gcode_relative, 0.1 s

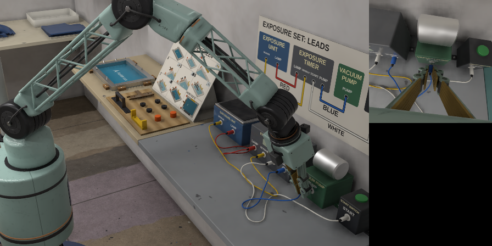R 724 -696 60, 41 0 -91, 0 -100 0, 14. Base. Camera -151 -1519 886, 43 78 -46, 88 -48 0

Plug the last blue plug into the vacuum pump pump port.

G91 G1 X3.0 Y-0.6 Z0.8 A0.0 B0.0 C0.0 S0.4
